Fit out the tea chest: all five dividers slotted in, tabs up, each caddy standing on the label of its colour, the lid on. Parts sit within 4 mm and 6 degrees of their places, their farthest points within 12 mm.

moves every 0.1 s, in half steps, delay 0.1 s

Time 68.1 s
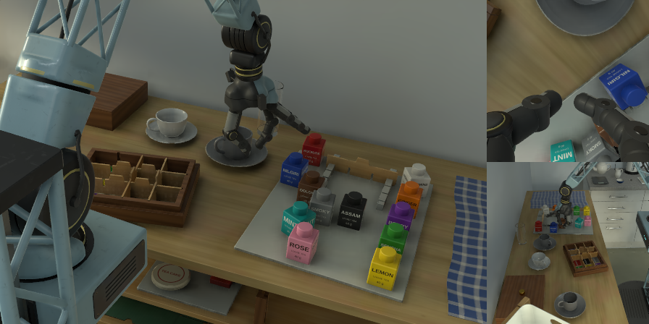C532 R524682562512599507585486551013t500481676i530625657m500517678r470625657e471530493

R613502527500450500500
R618500528501450502500
R622500528503448501500
R627500530503448501500
R630502531502456499500
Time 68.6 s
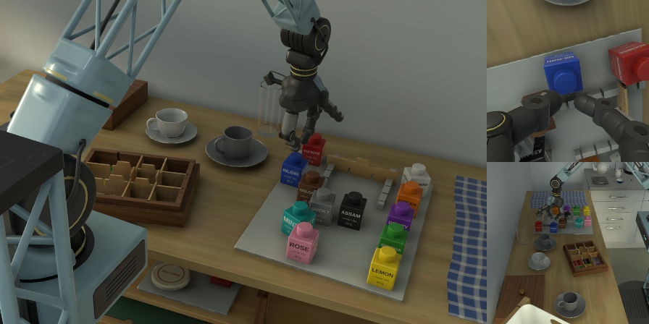C532 R554682569507599511554487583013t500481676i530625657m500517678r470625657e496541491

R631504533502470499500
R623506530502484499500
R613508527
R586514523
R555516515
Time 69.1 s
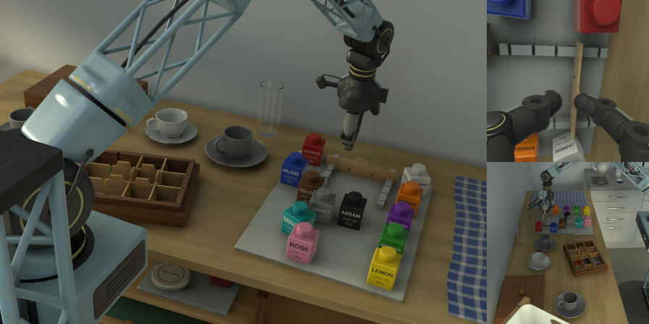C532 R585683576504599512537487592013t500481676i530625657m500517678r470625657e514560494

R524510508
R510502503
hold
hold
hold
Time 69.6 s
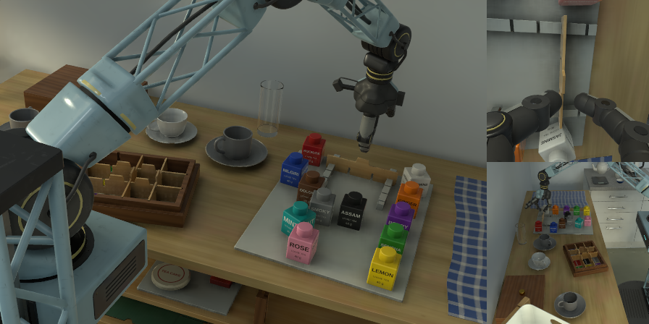C532 R590685578505599513537487592013t500481676i530625657m500517678r470625657e516563494

hold
R498516501
R498532501
R497550499
R500552500t500501500m500499500
R499546498t500505500m500496500
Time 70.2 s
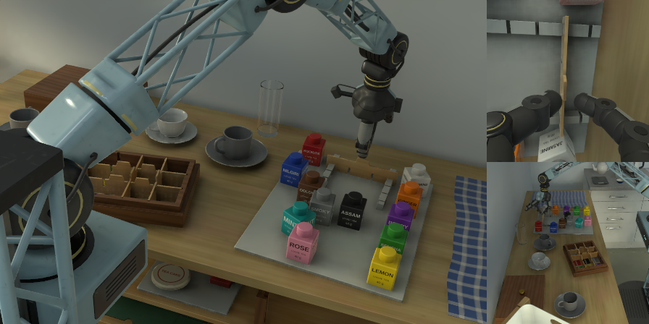C532 R590692578505599512537487592013t500481676i530625657m500517678r470625657e518567496

R500534500
R500518500m500496500
Rt500505500m500496500
Rm500496500
R500496500t500505500m500495500
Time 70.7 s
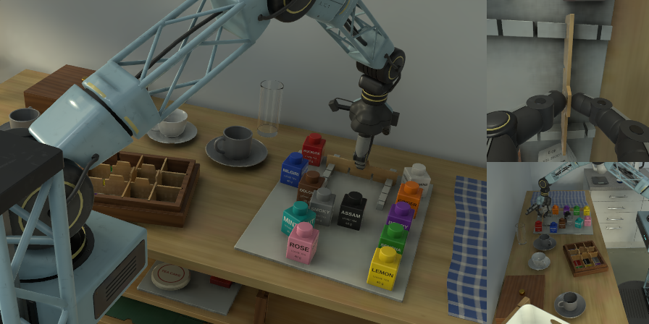C532 R590698578505599513537487592002t500487676i530625657m500512678r470625657e519569497

R500482500t500502499m500496498
R500460500t500506497i500497503m500490495r500497503
R500426500t500509495i500493506m500484492r500493506
R497400499t500510495i500492507m500484492r500491508
R486386497t500511495i500492506m500483492r500492506
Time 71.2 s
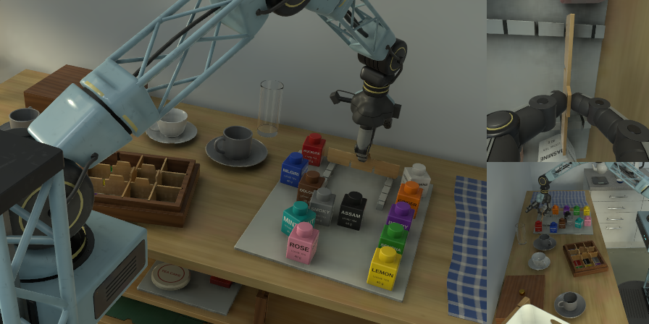C532 R590688578505599513537486592000t500488675i530620661m500510677r470620661e516562494

R467386493i500492506r500492506
R431412488i500492506r500493505
R398444481498496501500i500492505e442420467
R378476478498482501500
R374490478498466501500
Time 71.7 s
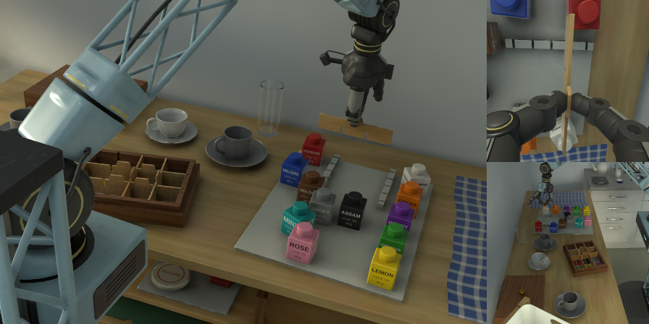C532 R574666575505599513535486593000t500489675i530608670m500510677r470607671e503543486

R373500476499452503500i500494503r500502499
R371500477499442503500i500493504
R373500476499438503500
R371500477499436503500i500494503m500484493
R371502477499436503500
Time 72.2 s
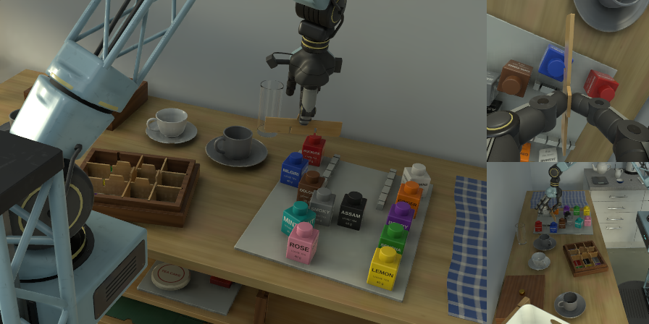C532 R542666569499599513491487599000t500489675i530600674m500510677r470608670e493531477

R374500478498436501500
R374500478498436501500
R372500479499436503500i500498501
R372500479499436503500
R374500478499436503500
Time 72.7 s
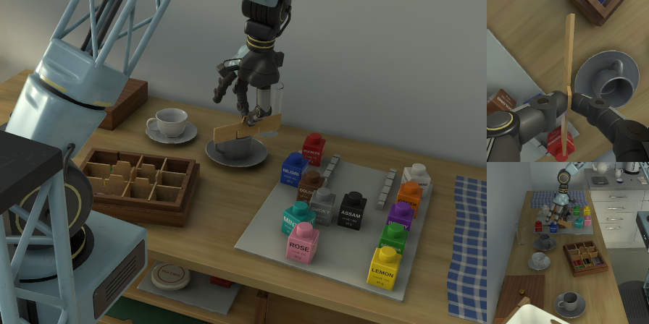C532 R509666563493599510440487579000t500489675i530596676m500510677r470608670e485524470

R372500479499436503500
R372500479499436503500
R372500479501438502500
R372500479500440500500
R372500479498448501500
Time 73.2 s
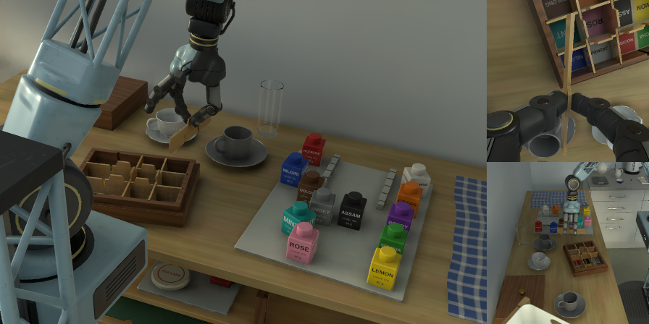C532 R476666558489599505407488535000t500489675i530595676m500510677r470608670e478520468

R372504479499460503500
R374514478499476503500
R378524478
R392542482
R413558486
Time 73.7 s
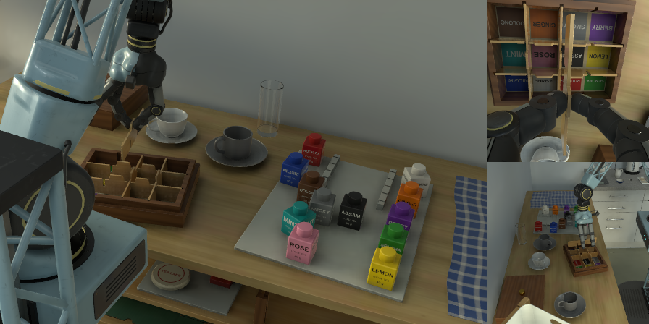C532 R444670552488599501401488511000t500489675i530595676m500510677r470608670e469518473

R449560490
R477548496
R495526498
hold
hold
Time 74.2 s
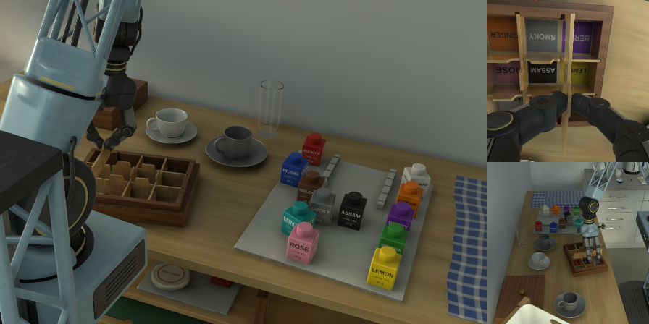C532 R435681550488599501401488511000t500489675i530595676m500510677r470608670e468522481

hold
hold
R502508499501500497500
R504518499
R503526497
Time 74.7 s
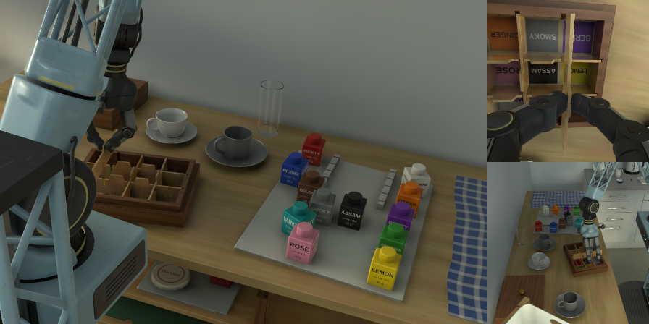C532 R435683550489599502401488511000t500489675i530595676m500510677r470608670e468522482

R504526499
R502524499
R500522500
R500526500
R500530500
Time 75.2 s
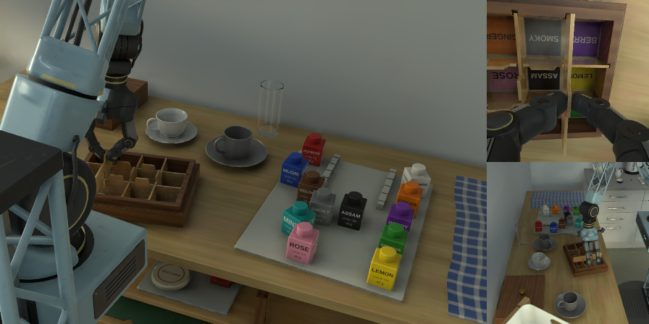C532 R436689550489599502401488511000t500489675i530595676m500510677r470608670e469526487

R499530498
R499524498
R499514498
hold
R500500500
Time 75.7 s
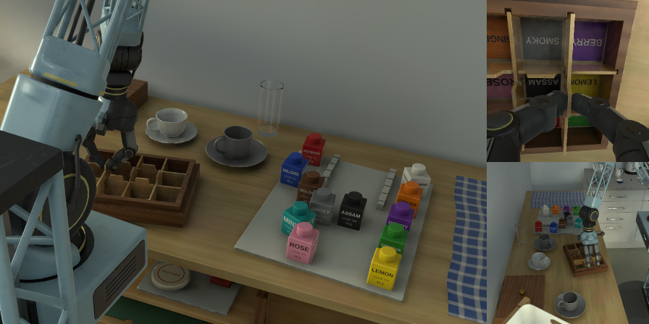C532 R435694550489599502401488511000t500489675i530595676m500510677r470608670e469528492

hold
hold
R500506500
R500514500
R500518500
R501514502t500508497m500488495
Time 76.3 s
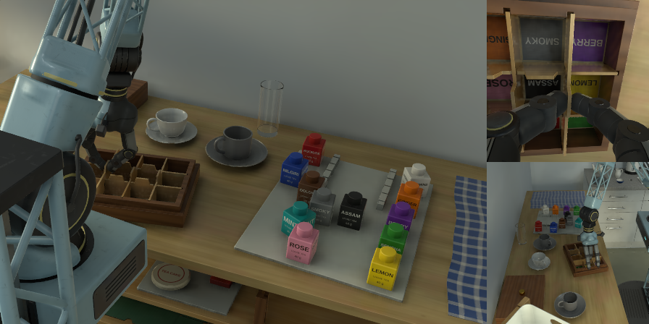C532 R435696550489599502401488511000t500489675i530595676m500510677r470608670e469529493

R500508500t500503499m500496499
R500504500t500499500m500501500
hold
Rt500499500
Rt500499500m500500499
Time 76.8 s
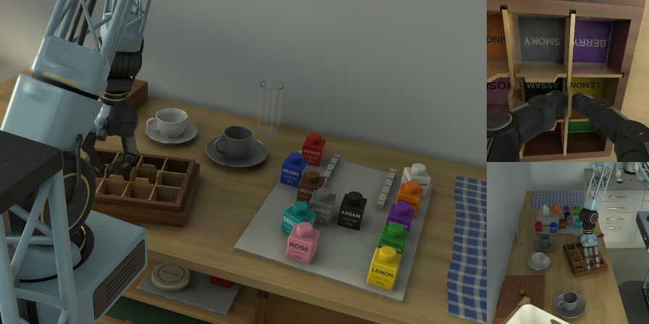C532 R435698550489599502401488511002t500487676i530595676m500512678r470608670e469530494

R499496498t500497500m500503500
R500480500t500496500m500504500
R506460500t500498500m500501500
R528434500t500495500i500514492m500504500r500508494
R558420499t500492500i500517491m500507500r500512491
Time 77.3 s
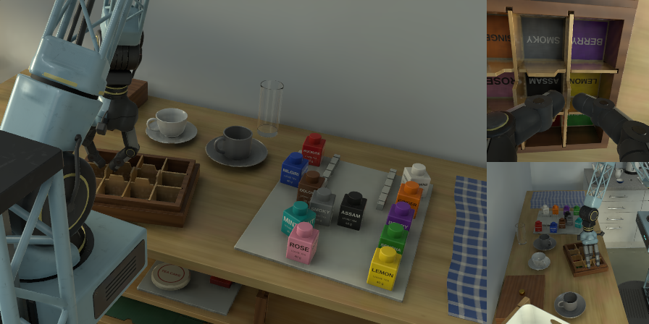C532 R437690550489599502401489511009t500484676i530597675m500515678r470609669e470526488

R592428499t500489500i500519489m500510500r500512490
R617450498500502500500t500488500i500515489m500512500r500509493
R630474499499504498500t500488500i500511490m500512500r500505496
R635486500499506496500t500491500i500509492m500508500
R635494500498508494500r500505496
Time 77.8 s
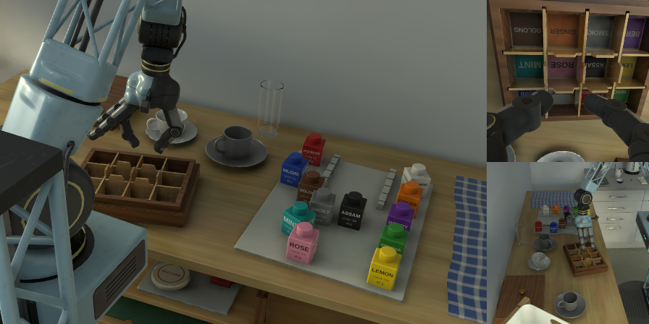C532 R465679550490599502401490513039t500469676i530618663m500531678r470622660e480522473

R637498499497510493500
R637500499499510492500i500503497
R635502500500508494500i500503497
R635500500500508494500r500502498
R637500499498508494500i500503497
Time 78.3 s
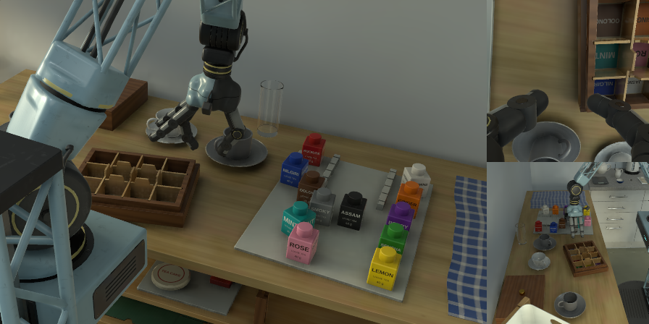C532 R500678549494600502402494521043t500466676i530619662m500532678r470623659e491526469

R634500498497508493500
R634502498497508493500i500503497r500503497
R633502500500508494500i500503497
R633502500500506496500
R628506498
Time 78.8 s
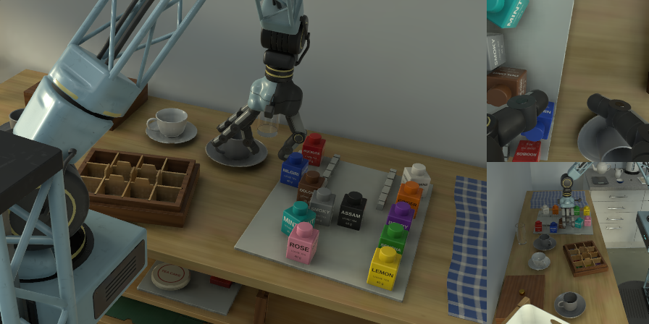C532 R535678549498600500404498527043t500466676i530616664m500532678r470622659e503533468

R617510498e558540495
R588514500i500506495e546536497
R558514499e530526501
R526510501e511512502
Ri500505496e501502502
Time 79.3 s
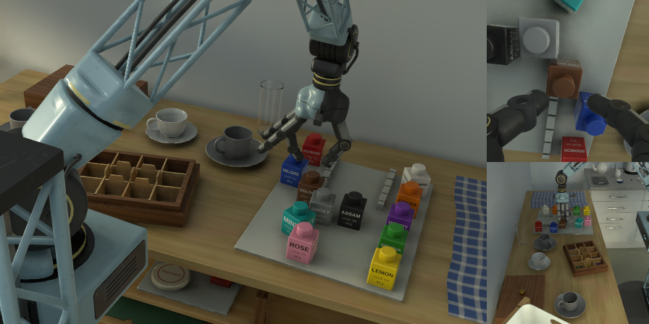C532 R555681549498600500404498527043t500466676i530618663m500532678r470622659e514541467

Ri500505496
Ri500505496
Ri500504496
R500508500i500503497
R500520500499498498500
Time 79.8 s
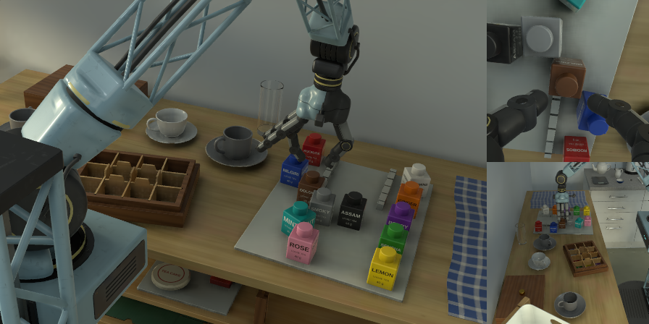C532 R555682549499600500404499527043t500466676i530623658m500532678r470622659e514541467

R503534501499496498500
R503540501499496498500
R502540499t500503500m500497500r500502498
R499534498t500507500m500494500
R500522500t500510500m500491500
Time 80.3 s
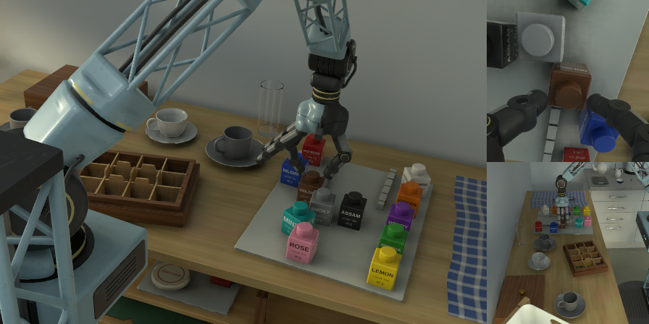C532 R555691549500600500403500525039t500468676i530624657m500530678r470622660e517546471

Rt500501500m500499500
R500502500t500505499i500497503m500493499r500502499
Rt500508497i500493506m500487496r500498502
Rt500512496m500482494r500493505
Ri500492506r500492506
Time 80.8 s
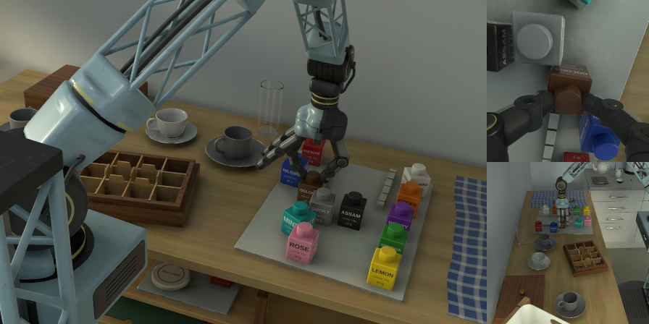C532 R555692549500600500403500525026t500474675i530619662m500523677r470619662e517546471

R500490500t500511497i500492506r500492506
R500474500i500492506r500492505
R500446500i500492505r500492505
R500416500i500492505r500492505
R496394500i500492505r500492505
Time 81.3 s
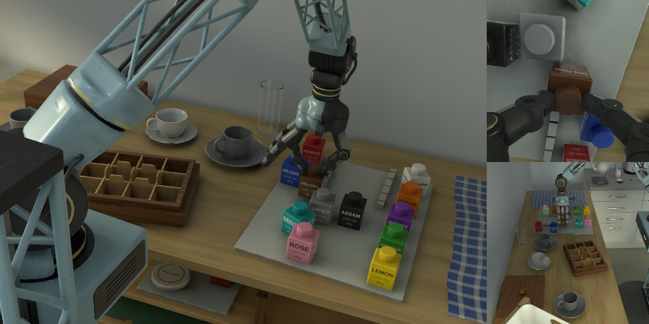C532 R555683549500600500403500525026t500474675i530608670m500523677r470607670e513541468

R486384497i500492505r500492505
R460394492
R425418484498498501500
R396450480498494501500
R381478475499490503500
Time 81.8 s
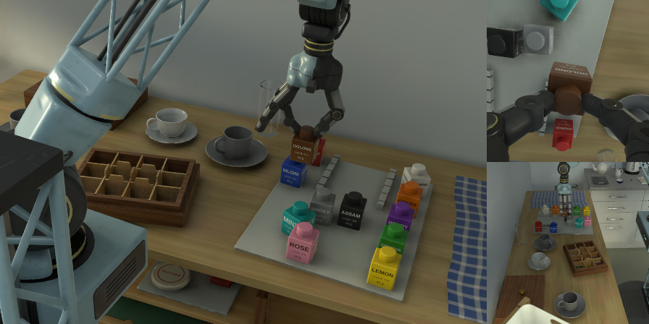C532 R542660546501600500403501523026t500474675i530600675m500523677r470599675e498527460

R377494475501488502500
R378500472501486502500
R374500473499484503500
R376500473499484503500e445470480
R377502475499484503500
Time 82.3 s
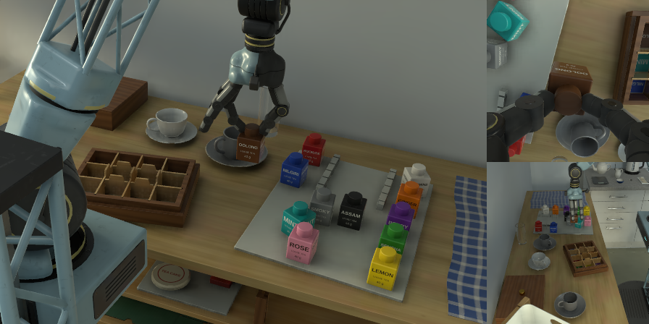C532 R510659539500600500401500511026t500474675i530600675m500523677r470599675e482517454

R379502474501486502500
R377508475499488503500
R379518474499492503500
R390536476
R409554479
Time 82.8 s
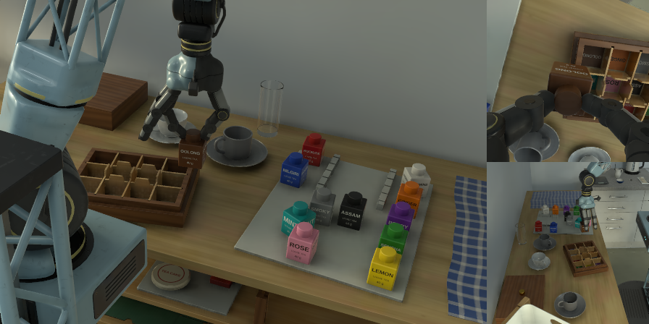C532 R480663533500600500400500502026t500474675i530600675m500523677r470599675e468512452

R435560487
R465552492
R488534496
R499516498
hold
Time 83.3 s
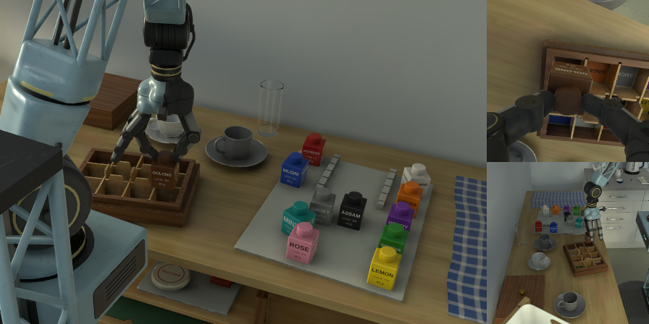C532 R471674531499600500400499502026t500474675i530600675m500523677r470599675e471514459

hold
hold
R501508502500496500500
R501520504500492500500
R501534502
R500540500
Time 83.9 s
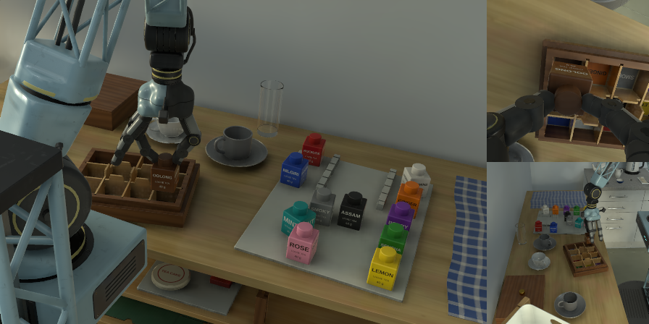C532 R471677531499600500400499499026t500474675i530600675m500523677r470599675e473516462

R499550498
R500556500
R500552500
R500540500
R499520498
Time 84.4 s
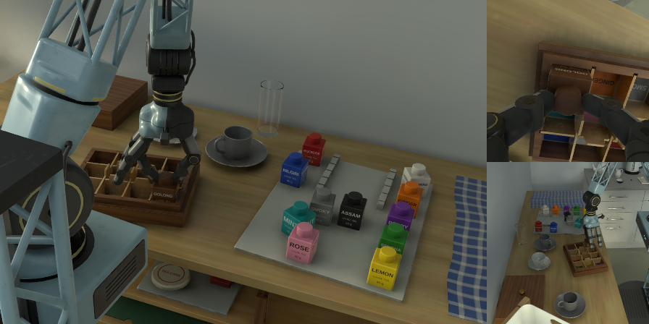C532 R471690531499600500400499499026t500474675i530600675m500523677r470599675e478522473

hold
hold
hold
hold
R500502500t500505499m500492498
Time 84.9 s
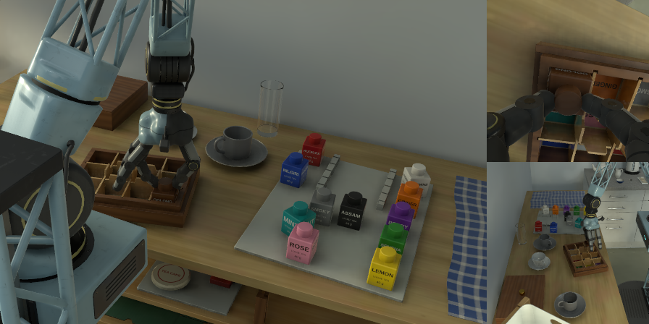C532 R471692531499600500400499499026t500475675i530600675m500523677r470599675e478522474

Rt500499500m500499500
Rm500501500
Rt500499500
Rt500499500m500501500
R500496500t500499500m500501500
R502482499t500497500m500503500
R508466499t500498500m500501500
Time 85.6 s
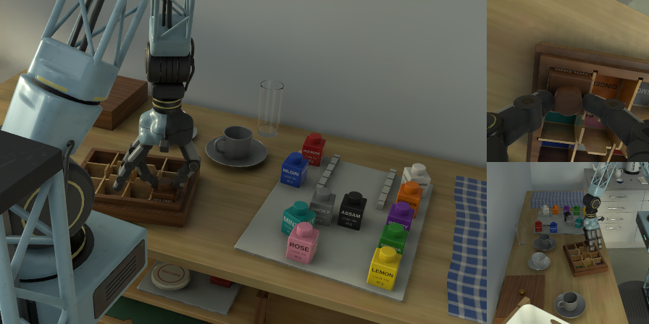C532 R471691531499600500400499499030t500472675i530600675m500526677r470599675e478521473

R534452500t500495500i500505497m500504500r500505497
R567446502500502500500t500495500i500514491m500504500r500514491
R600456502500514500500i500515490r500519487
R618472502500530500500i500515490r500516489
R627486501500546500500i500513490r500513490
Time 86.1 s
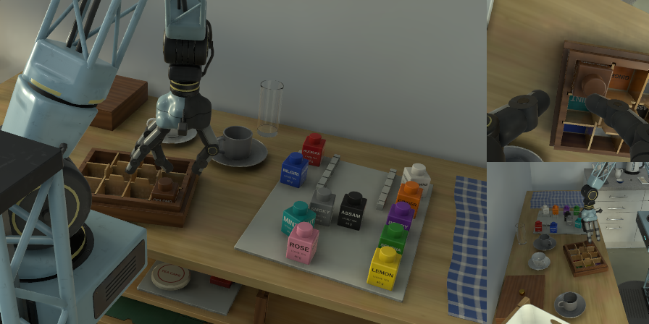C532 R486680531499600500400499505041t500467676i530612667m500531677r470613666e481519461

R629494500500556500500m500501500r500508494
R628498498499558498500i500505496r500505496
R628500498499558498500i500505496
R627500501499558498500i500504496r500501499
R629502500499558498500
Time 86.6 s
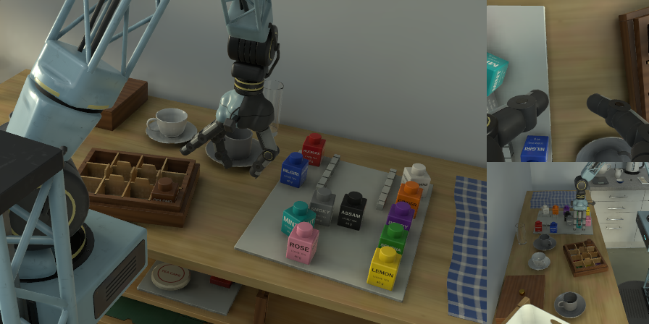C532 R519679531499600500414499551042t500466676i530624658m500532677r470624658e491523461

R627502502499552498500i500502498e547530505
R627504501499542498500i500504496
R620506499501524497500
R607508500
R579512500r500502498
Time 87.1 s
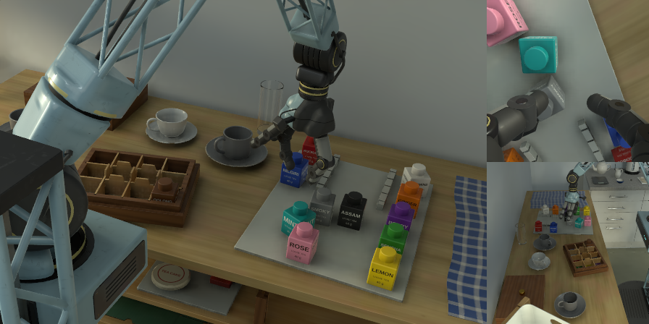C532 R550680531499600501437499578042t500466676i530622659m500532677r470623658e505532461

R552514501499500498500
R522510502
hold
hold
R499500498r500503497
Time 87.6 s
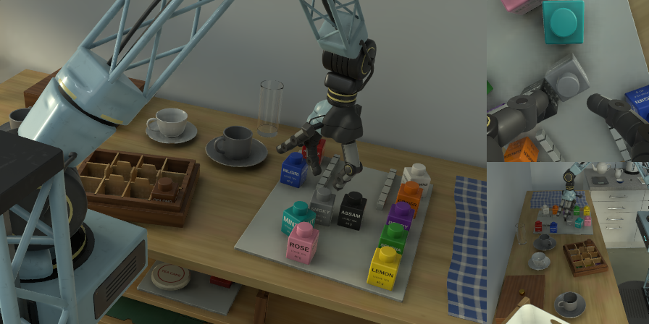C532 R560682531499600500437499578042t500466676i530622659m500532677r470623659e508535462

hold
R500506500
R497518499
R497532499
R500542500
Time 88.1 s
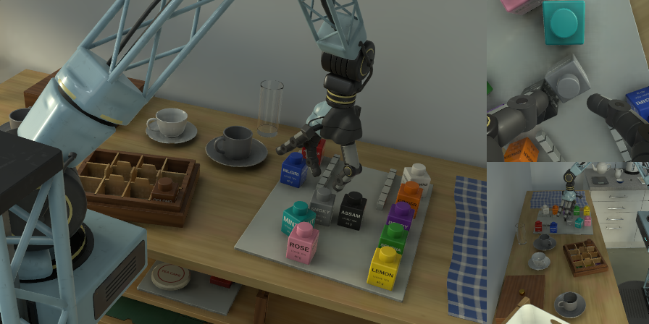C532 R559684531500600500437500578042t500466676i530622659m500532677r470622659e510536463

R502540499t500503500i500502498m500498500r500502498
R502532499t500506500m500494500
R500520500t500510500m500491500
Rt500501500m500499500
Rt500505499i500502499m500494499r500501499
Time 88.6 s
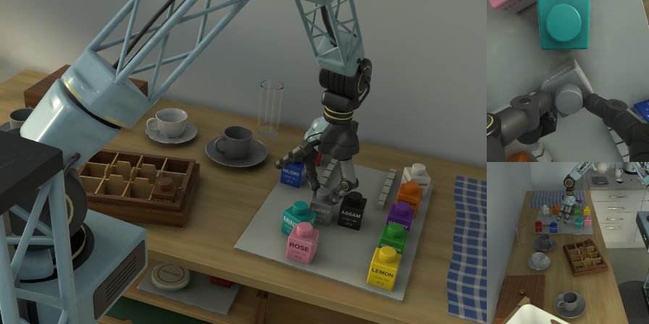C532 R560692531500600500437500578030t500472676i530621660m500526678r470621660e513540466

Rt500507497i500498502m500488496r500498502
Rt500512497i500494505m500482495r500494505
R500500500i500492506m500485495r500492506
R500490500i500492506r500491506
R500472500i500493505m500485495r500493505
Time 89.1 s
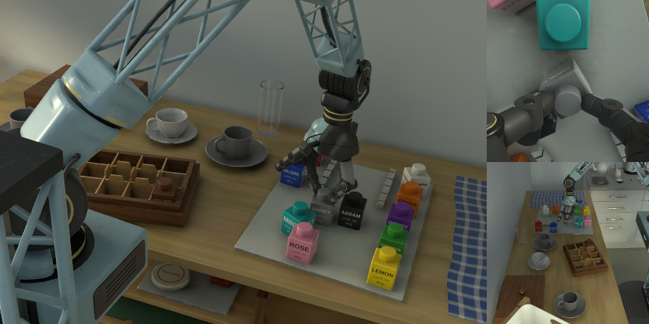C532 R560692531500600500437500578026t500474675i530615665m500523677r470614666e512540466

R500442500i500492505r500492505
R499412498i500492505r500492505
R483396500i500493504
R451400502i500493504r500495503
R413426503
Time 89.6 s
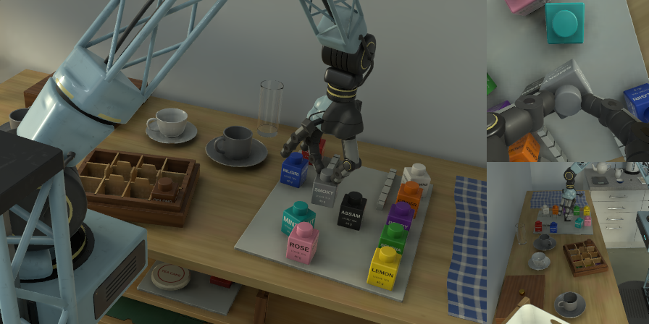C532 R558674531500600501437499578026t500474675i530604672m500523677r470603673e502529459

R386458503500498500500i500495502r500497501
R371484505501496502500
R367496504499494503500i500497501r500498501
R368500503499492503500i500496502r500496502
R368500503498490501500
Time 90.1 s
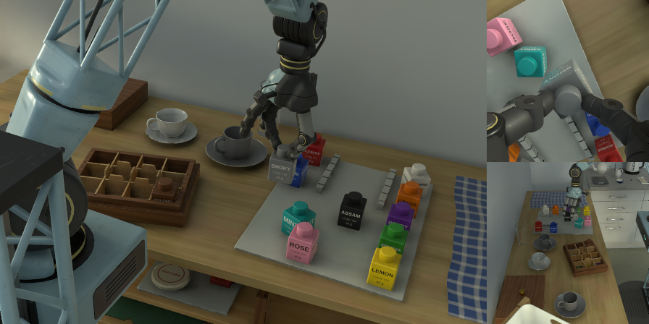C532 R528666532500600501435499576026t500474675i530598675m500523677r470600674e483518457

R368500503500492500500
R368498503501492502500
R368498503501492502500
R368498503499492503500
R368500503499492503500
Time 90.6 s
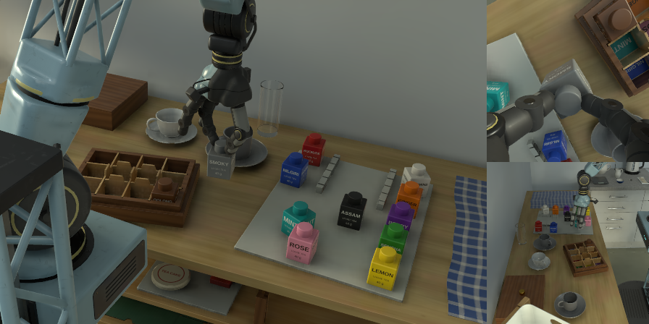C532 R494666533500600501429500571026t500474675i530595676m500523677r470596676e467513456

R368500503499490503500
R368500503501492502500
R368500503501494502500e463492504
R373502504e471494507
R379506504
